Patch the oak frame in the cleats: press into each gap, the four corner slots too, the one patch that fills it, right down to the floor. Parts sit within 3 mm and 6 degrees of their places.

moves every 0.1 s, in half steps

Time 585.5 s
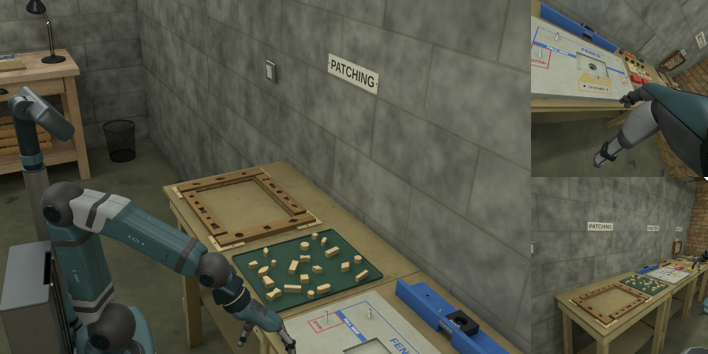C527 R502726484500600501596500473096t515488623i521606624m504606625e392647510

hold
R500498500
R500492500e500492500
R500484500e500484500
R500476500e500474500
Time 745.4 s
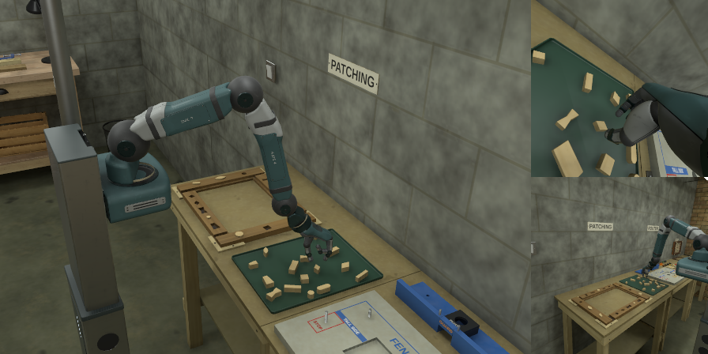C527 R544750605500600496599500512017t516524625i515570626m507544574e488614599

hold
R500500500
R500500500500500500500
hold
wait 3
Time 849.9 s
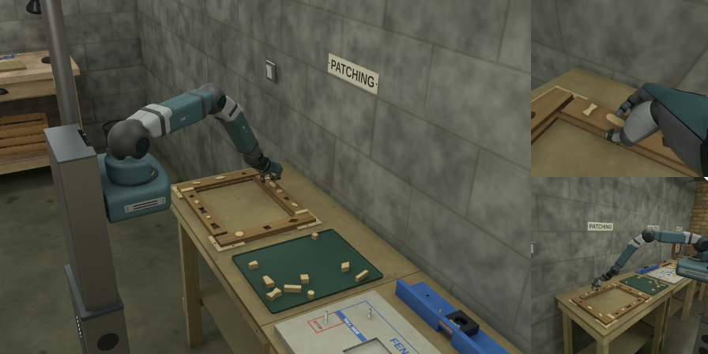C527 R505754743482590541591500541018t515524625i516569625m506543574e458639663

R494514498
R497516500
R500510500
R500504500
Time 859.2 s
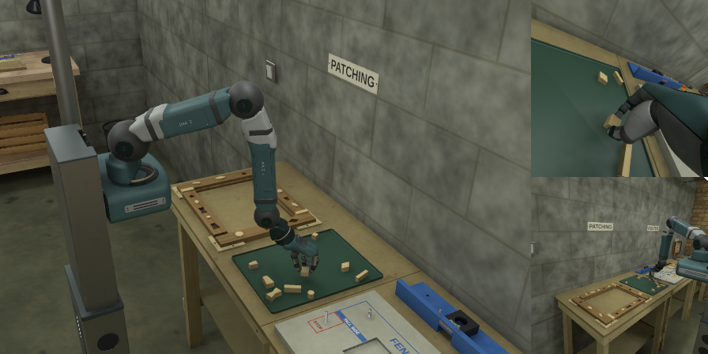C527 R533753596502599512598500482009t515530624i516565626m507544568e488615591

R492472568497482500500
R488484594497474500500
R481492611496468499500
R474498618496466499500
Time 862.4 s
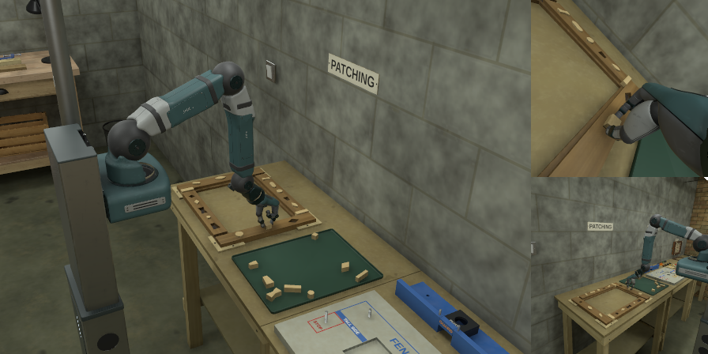C527 R504756665498600502583501555009t517530625i515565626m507544568e474616639

R500502500
hold
hold
hold
hold
R500502497t500505499
hold
hold
hold
R500500500
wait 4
R498502499
Rt499505499
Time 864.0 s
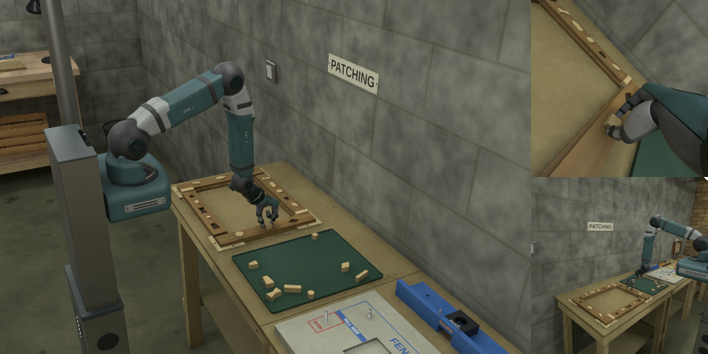C527 R504756665498600502583501555009t516530625i515565626m507544568e474616639

R498504499
R500504500
hold
R501502498
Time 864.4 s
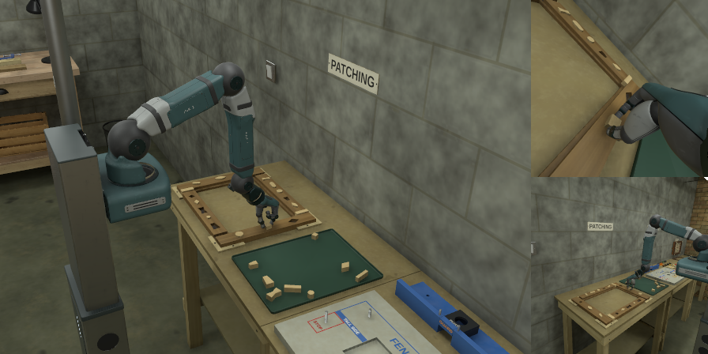C527 R503756665498600502583501555009t515530625i515565626m507544568e474616640

hold
hold
hold
R500502500
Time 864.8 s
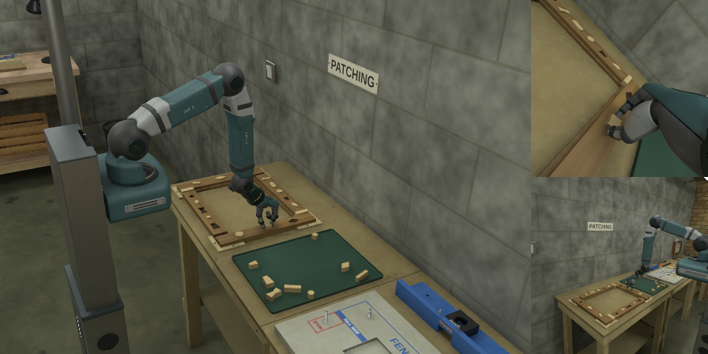C527 R504757665498600502583501555009t515530625i515565626m507544568e474616640

R500504500
hold
hold
hold
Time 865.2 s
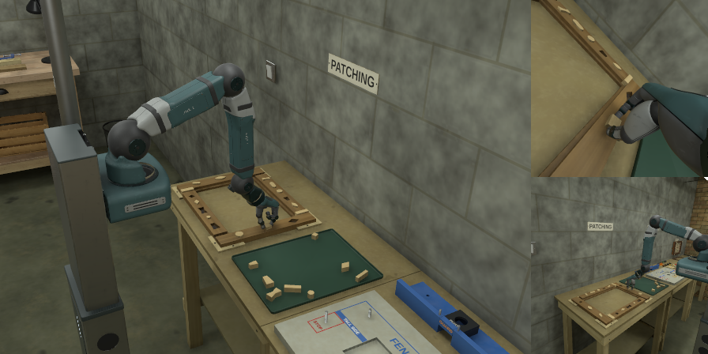C527 R504757665498600502583501555009t515530625i515565626m507544568e474617640

hold
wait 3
Rt500502499i500497499
Rt501500500i500499500
Rt500498500i500502500
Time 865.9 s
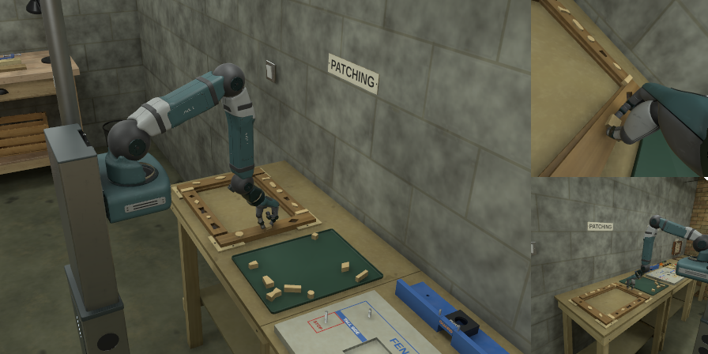C527 R504757665498600502583501555010t515529625i515565626m507544568e474617640

Rt500496500i500504500
Rt500491500i500509500m500500502
Rt500493500i500507500m500499503
Ri500503500m500499504
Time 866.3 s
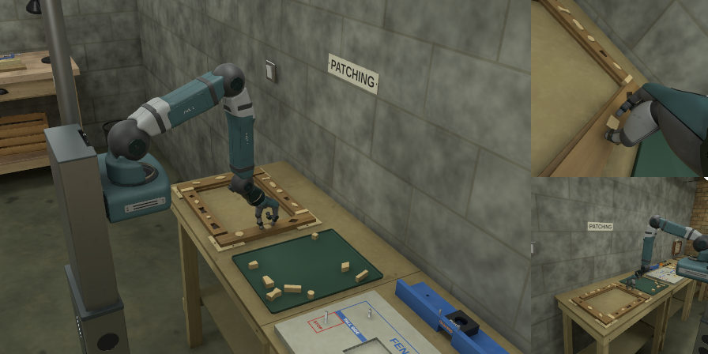C527 R504757665498600502583501555021t515522625i515573626m507543570e474617640

Rt500499500m500500504
hold
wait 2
Rm500500501
R500498500
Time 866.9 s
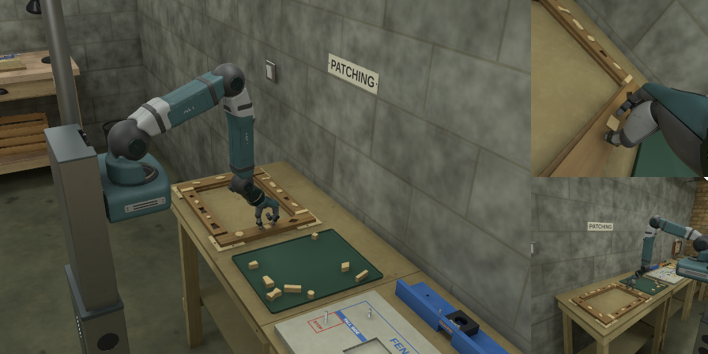C527 R504757665498600502583501555022t515521625i515573626m507543574e474617640

R500494500
R498486499
R495480497
R487482491
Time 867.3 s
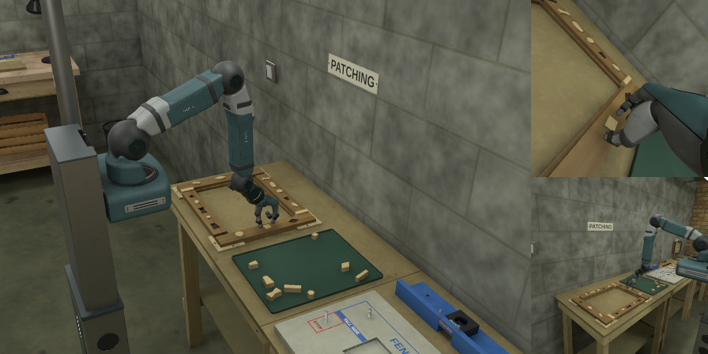C527 R503755665498600502583501555022t515521625i515573626m507543574e474614639

R474490482501500498500
R472500481
R484508489
R495514497
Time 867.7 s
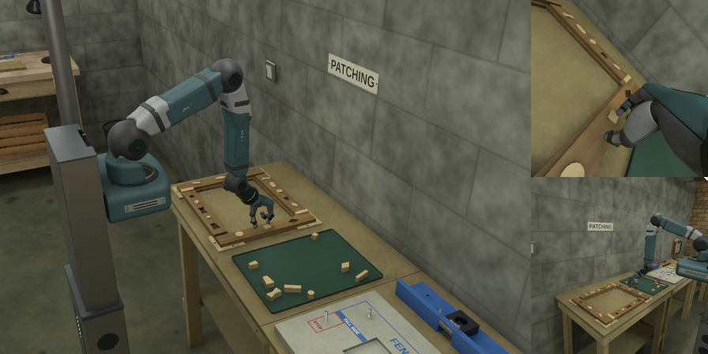C527 R499754662499600502583500555022t515521625i515573626m507543574e473614639

R498516499
R498512499
hold
R500504500
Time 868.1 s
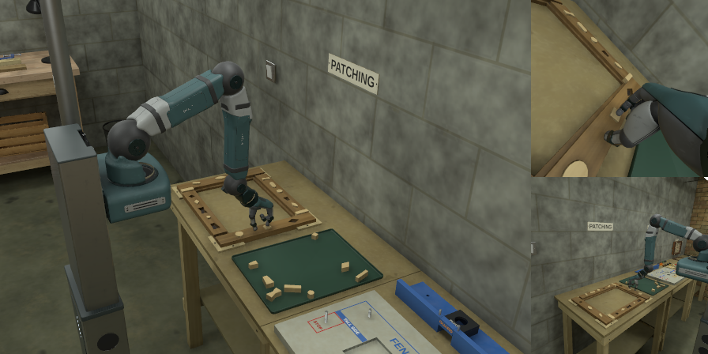C527 R499756662499600502583499555022t515521625i515572626m507543574e474615639

hold
Ri500499500
Ri500499499
hold
R501496498t500504499i500495499
R502478494t500505499m500500497
R509468477497502498500
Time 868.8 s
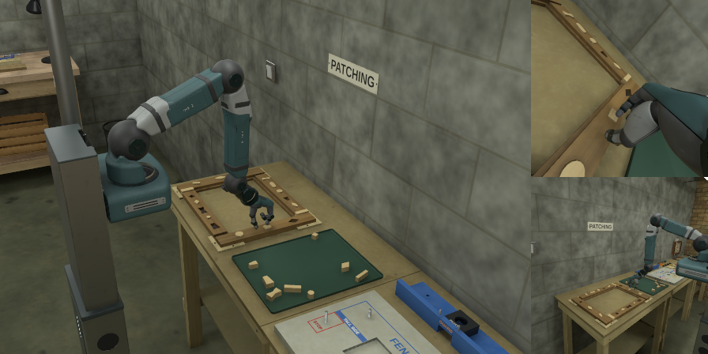C527 R499754662499600502584500555017t515524624i515569625m507543574e474614639

R518468449493504495500m500500497
R528478422491506496500t500498501i500502501m500500502
R532490398487506494500
R530498384486508492500
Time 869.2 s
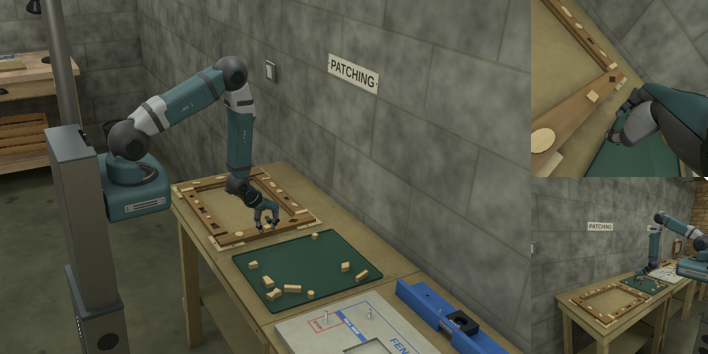C527 R504750644503600495586500552018t515523625i515570626m507543573e477609630

R526500379484508491500
R519500379484508491500
R510500380484508491500
R500502381484508491500
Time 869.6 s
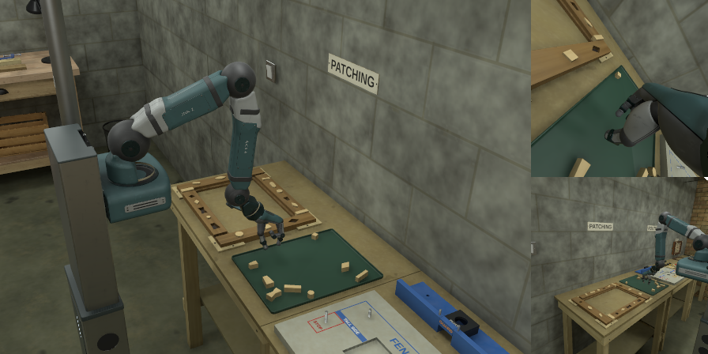C527 R508750620508598484588500547019t515523625i515570626m507543574e483609615

R495504382484508491500
R490504385483508493500
R484504394483508493500
R483504413486508492500
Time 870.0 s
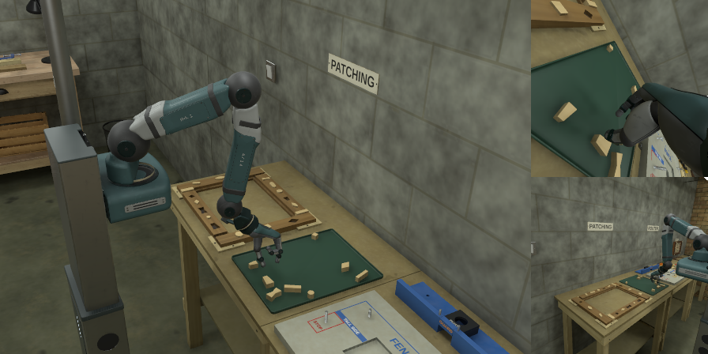C527 R505750598513595473591500542019t515523625i515570626m507543574e487611599

R486502436491506496500
R492500463494504498500
R497500483
hold
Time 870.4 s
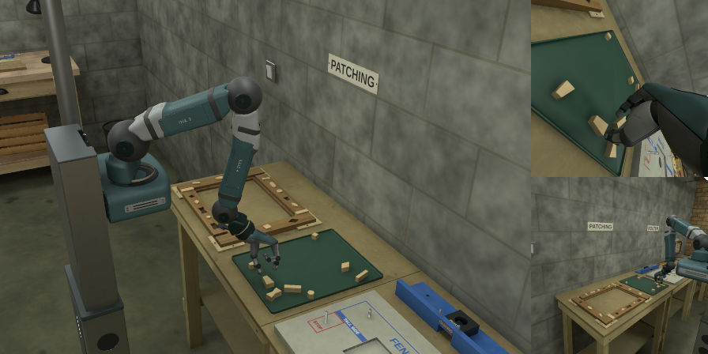C527 R504751592513594470592500540019t515523625i515570626m507543574e487613593

hold
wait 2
R500504500497496498500
R498510499494492498500
R497522500494494498500
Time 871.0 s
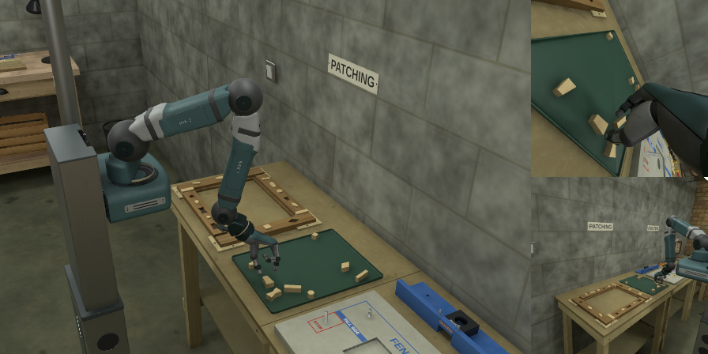C527 R504751591515593468591500542019t515523625i515570626m507543574e488614593

R499530502
R500534500
R500532500500500500500
R500524500
